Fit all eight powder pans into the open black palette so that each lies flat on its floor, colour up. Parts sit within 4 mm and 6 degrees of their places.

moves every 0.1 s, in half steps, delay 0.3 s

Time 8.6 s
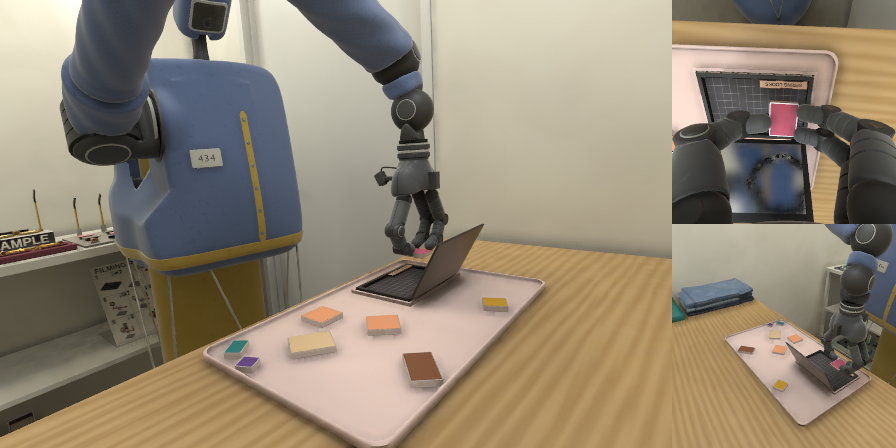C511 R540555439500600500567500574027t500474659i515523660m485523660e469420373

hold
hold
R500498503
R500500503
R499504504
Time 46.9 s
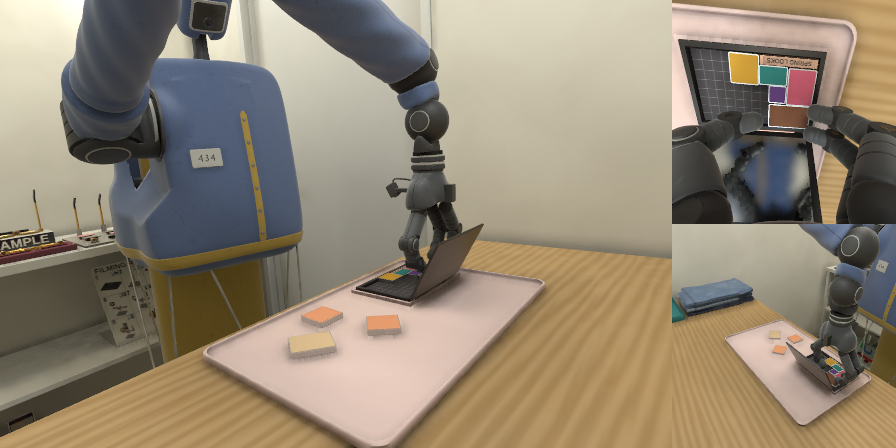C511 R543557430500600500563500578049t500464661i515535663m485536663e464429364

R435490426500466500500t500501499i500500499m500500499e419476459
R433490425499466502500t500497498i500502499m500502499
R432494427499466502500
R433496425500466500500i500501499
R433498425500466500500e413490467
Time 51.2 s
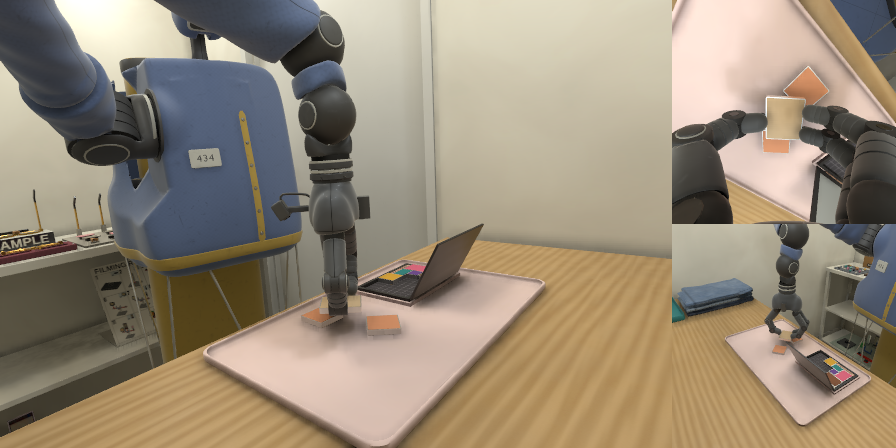C511 R505555390500600499511501599039t500469659i515530660m485530660e420422342

R562502582500538500500e582518527
R564504578501538498500e581522531
R565506571500536500500e578524532
R563508563500534500500e571522531
R554508549501528498500
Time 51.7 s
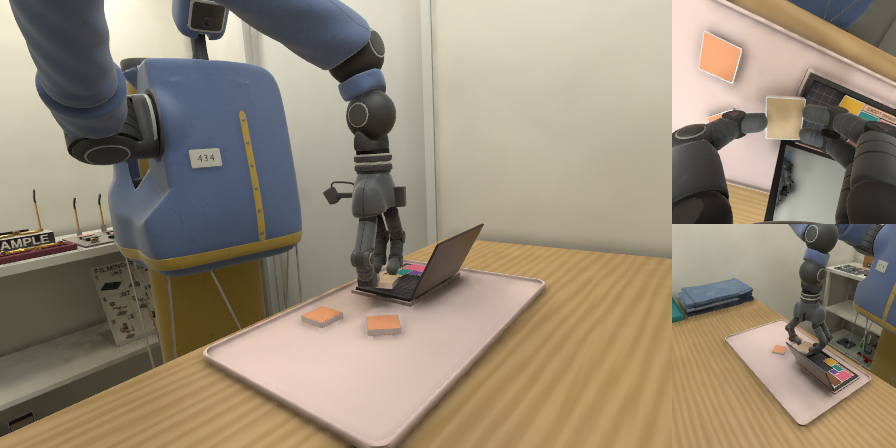C511 R521556412500600499546501589039t500469659i515530660m485530660e444425351

R543508536501520498500
R528506520501514498500
R515506511
R506502505498502499500
hold
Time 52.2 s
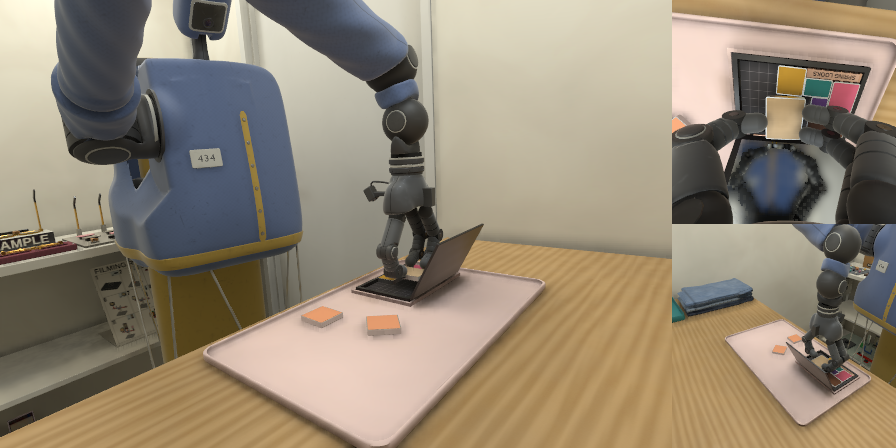C511 R534558423500600500565500576039t500469659i515530660m485530660e458430358

hold
hold
R499502502501500498500
R499508502
R498510503503502500500
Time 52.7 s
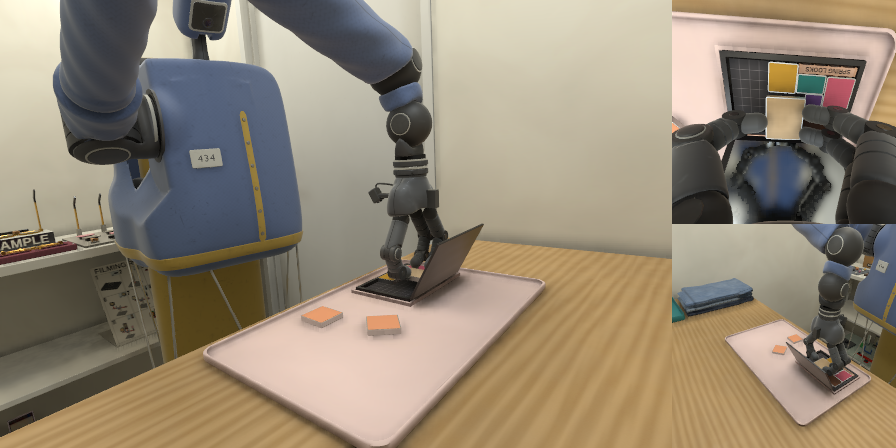C511 R535559423500600500566500575039t500469659i515530660m485530660e460430359

R499508504
R502506504500500500500
R504504505t500505498i500496499m500496498
R502502504t500502500i500499500m500499500
R500502503t500499500i500501500m500501500
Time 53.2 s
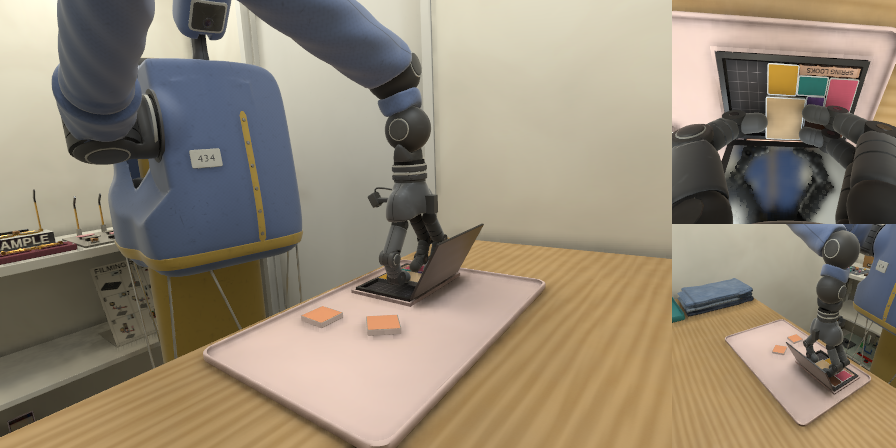C511 R535561423501600501566499575039t500469659i515530660m485530660e459433358

Rt500498500i500503500m500502500
Rt500496500i500504500m500504500
hold
hold
Rm500503501
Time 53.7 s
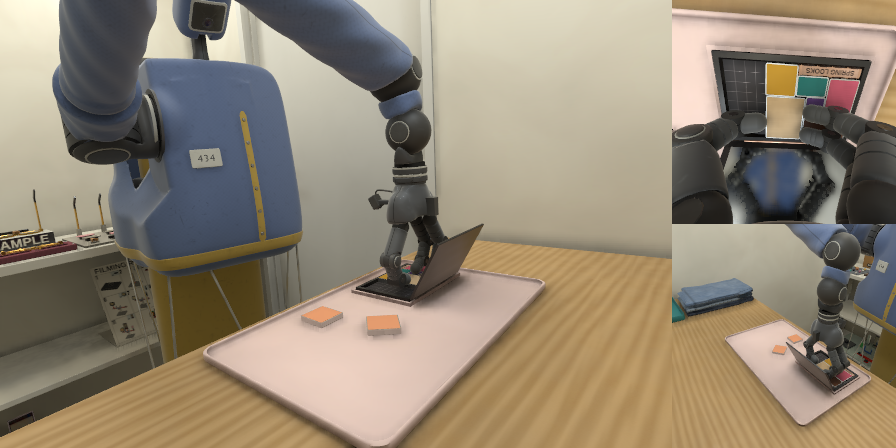C511 R535562424501600501566499575042t500467659i515532660m485531660e460433358

hold
Ri500501500
R500496503i500501500
R500490503499500502500i500499500
R497482500t500499500i500501500m500502501
R491474496497500500500i500501500m500501500e489478502
R478470486i500501500m500500499e473474493
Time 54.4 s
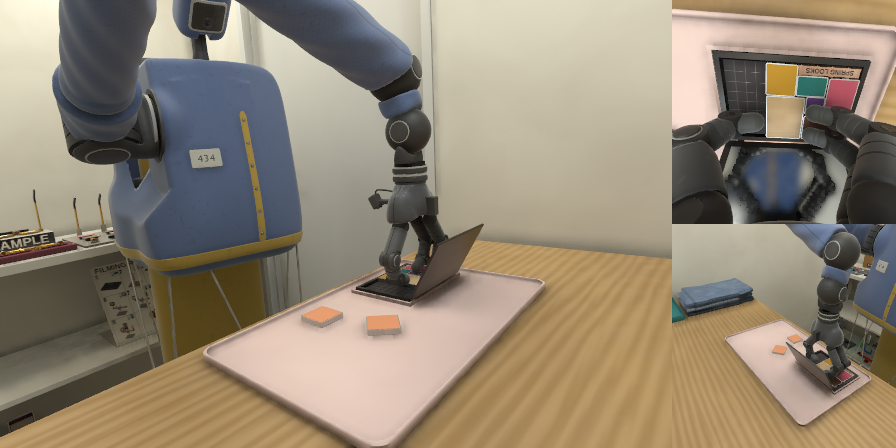C511 R535561424501600501566499575047t500465659i515534660m485535660e460432358

R458470470500502500500e449480475
R438476456e429486461
R422482444500502500500e415490454
R416488439499504502500e407494451
R412494437e403498453
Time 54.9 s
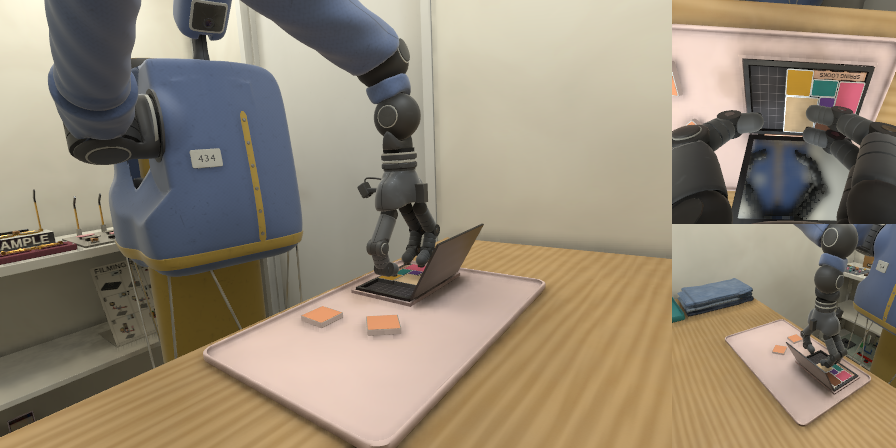C511 R526555417501600500567499574049t500464659i515535660m485535660e449426354

R414498441500502503500e403500457
R419502444500502503500e406502462
R430508450499502502500
R446514461499502502500
R461520475499502502500
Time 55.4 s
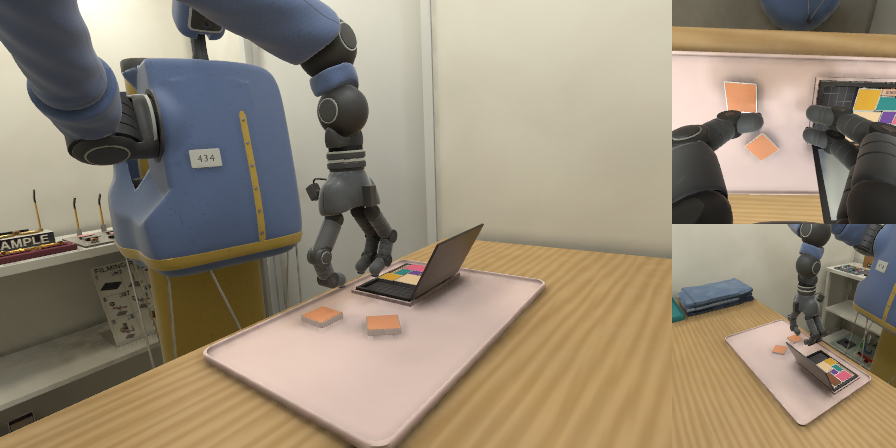C511 R503554401500600500569499573049t500464659i515535660m485535660e423425342

R479518488
R494512498
R500504503
R500500503
hold
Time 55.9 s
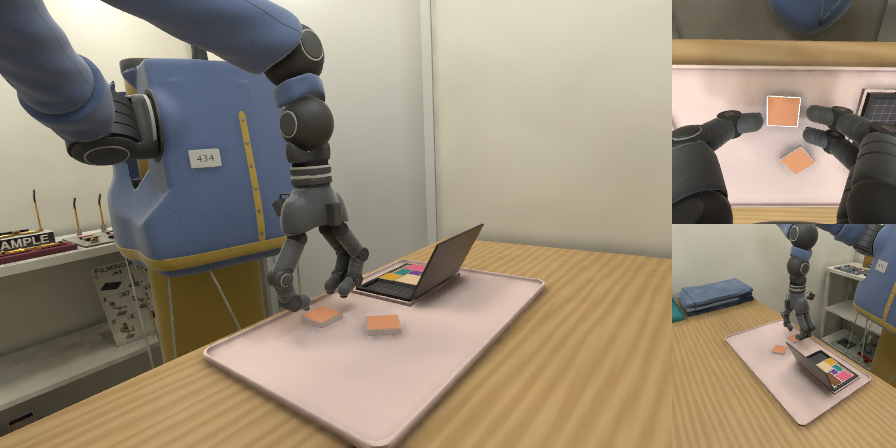C511 R494558394500600500570500572049t500464659i515535660m485535660e413429337

hold
R499508502
R499518502
R499522502
R500520503t500504499i500495500m500495500
R500512503t500505499e502508497
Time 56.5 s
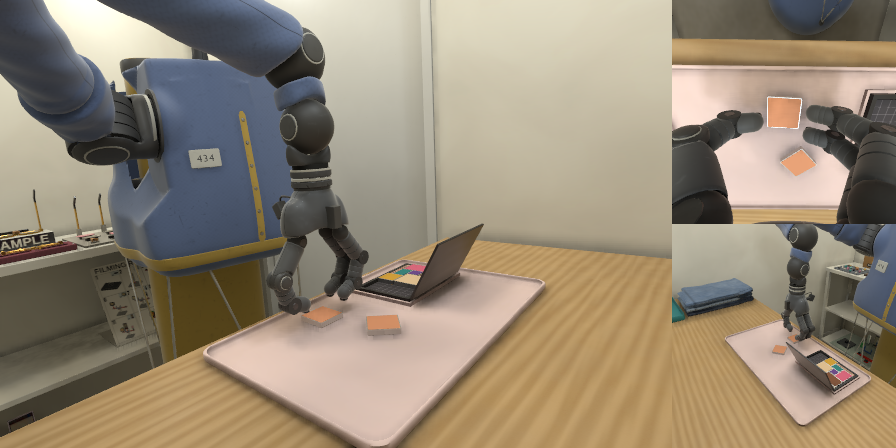C511 R494560394500600500570500572049t500464659i515535660m485535660e414431337

R500504503i500495500
R500500503t500506500i500495500m500495500
Rt500501500i500500501m500499500
Rt500502500i500499500
Rt500504499i500498499m500498499
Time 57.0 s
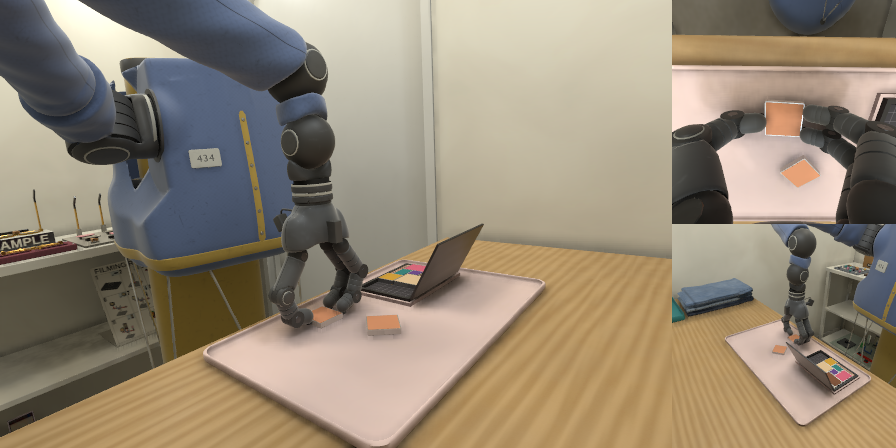C511 R494564394500600500570500572040t500468658i515530660m485530660e415432336

hold
R500496503
R500494503
R500488503
R499480504t500504498i500497499m500497499
R501476506
R507474510500498500500
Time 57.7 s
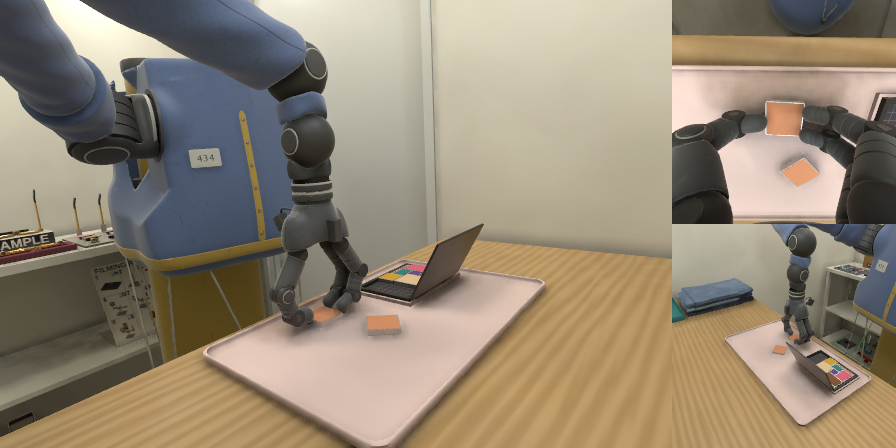C511 R494563394500600500570500572039t500469659i515530660m485530660e415432336

R519472521t500506498i500495499m500496499
R532470535e533480519
R546474553500498500500e555478527
R555482564500496500500
R560488568
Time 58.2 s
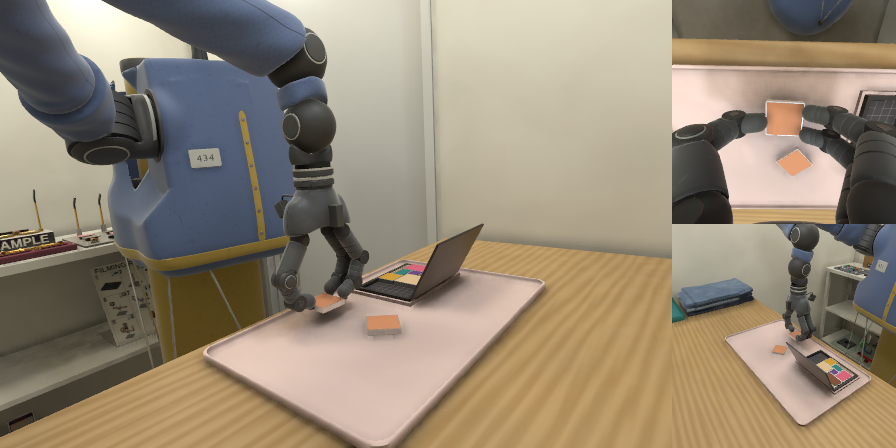C511 R496557397500600500569500572039t500469659i515530660m485530660e418427339

R559494565500498500500
R554500561500496500500e573502533
R550506558
R538514547
R525522533
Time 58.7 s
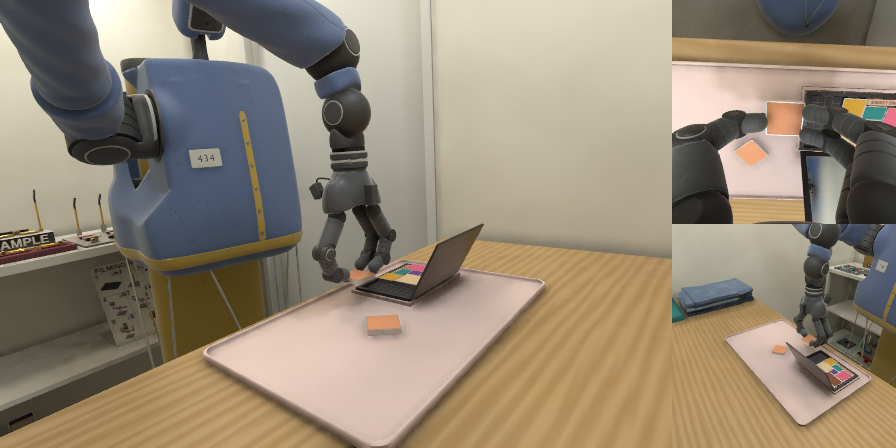C511 R511554413500600500567500574039t500469659i515530660m485530660e439425349

R513518517
R505512506
hold
hold
R500498503
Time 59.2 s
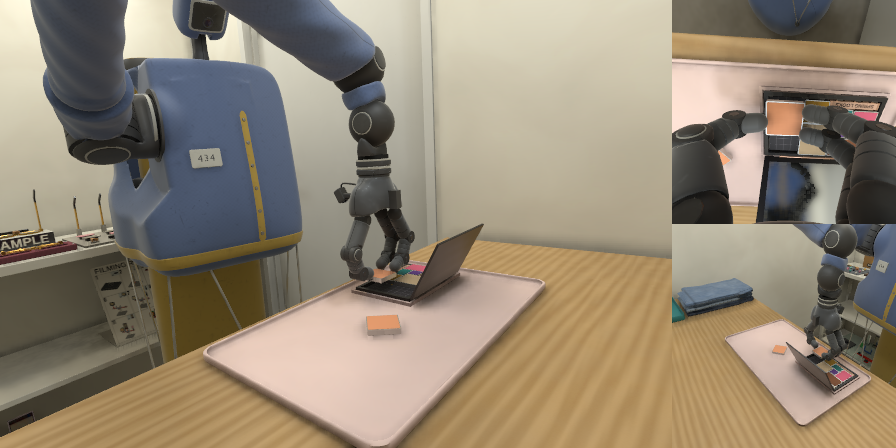C511 R519558421500600500566500575039t500469659i515530661m485530660e449429352

hold
R500500503
R502504501501500498500
R502508501
R502508501
R502508501
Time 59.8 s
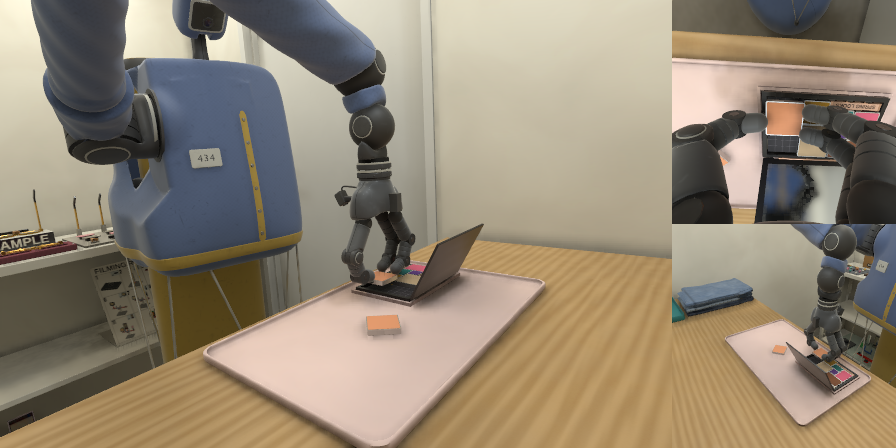C511 R519559421500600500566500575039t500469659i515530661m485530660e449430352

R500506503
R499504504t500504498i500496498m500496499
Rt500501499i500499499m500499499
R499500502t500499500i500501500m500501500
R499500502t500498500i500503500m500503500
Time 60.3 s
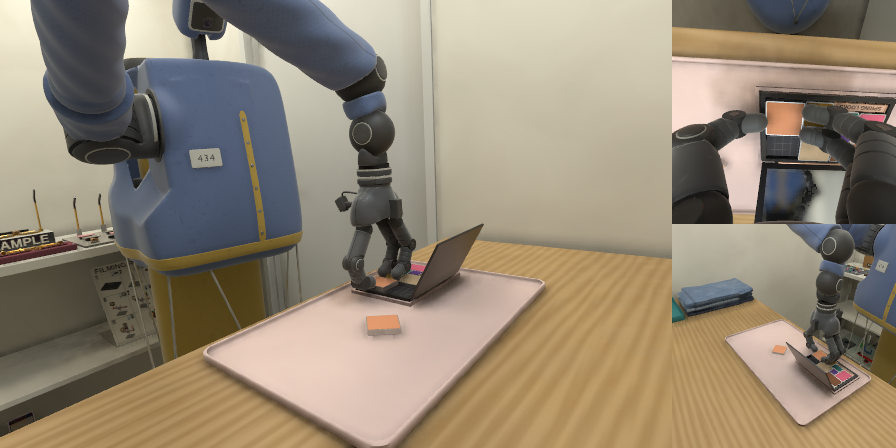C511 R519562421501600501566499575039t500469659i515530660m485530660e449431351

Rt500496500i500504500m500504500
hold
hold
Ri500502501
Ri500502501m500502501
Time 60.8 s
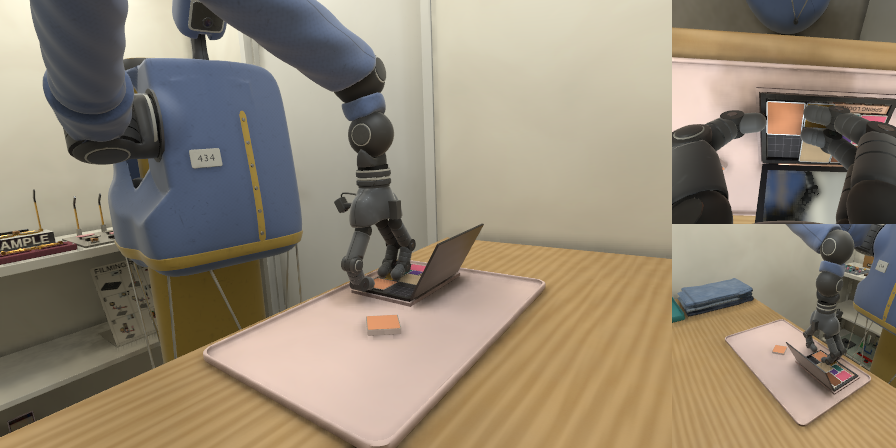C511 R519562421501600501566499575045t500466659i515533660m485533660e449432351

hold
R500494503
R500486503499500502500t500499500i500503501m500503502
R501476496499494502500i500501500m500501500e493476507
R501468486497488500500m500499499e482472502
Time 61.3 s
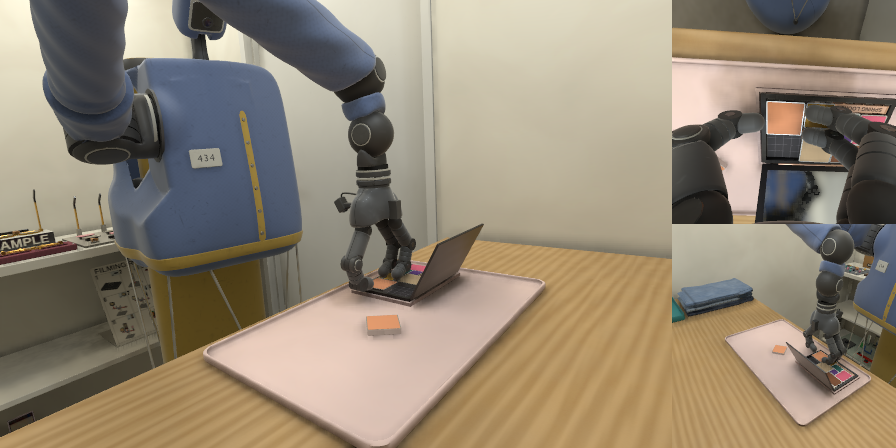C511 R519562421501600501566499575047t500465659i515535661m485535660e449431351

R498466462498478499500i500499499e463476490
R495472435500464500500e448480480
R495480410500454500500e439482476
R495488400500448500500e439488476
R494496399500448500500e444492479
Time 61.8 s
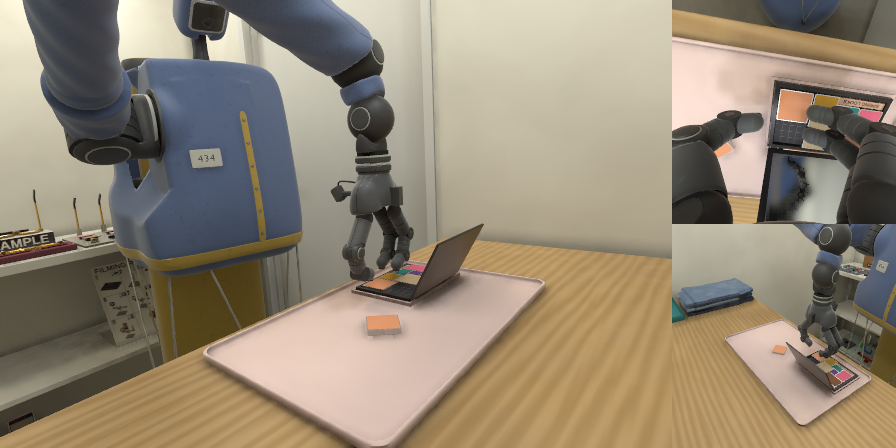C511 R518555413500600500553500585049t500464659i515535660m485535660e441425350

R493500407500450500500
R495510425498460499500
R497520446497472500500
R498522472497484500500
R501516491
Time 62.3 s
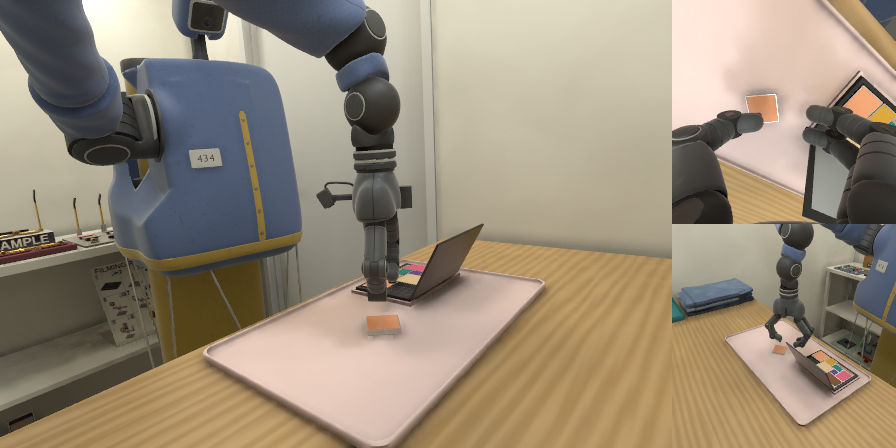C511 R517554387500600501511499599048t500464659i515535660m485535660e427423345

R500508500498498499500
hold
hold
hold
R499508502
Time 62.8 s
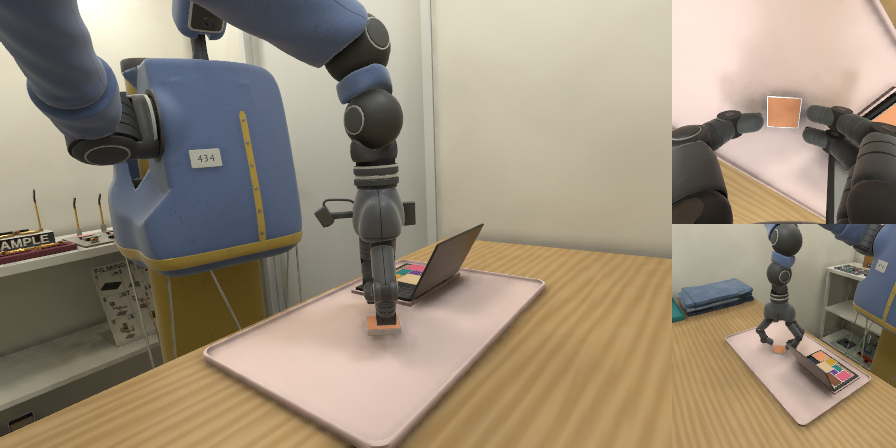C511 R516559383500600500503500600048t500464659i515535660m485535660e427425343

R499518502
R499522502
R500518503t500504500i500495500m500496500
R500512503m500495500
R500504503t500504500i500495500m500495500e504502501
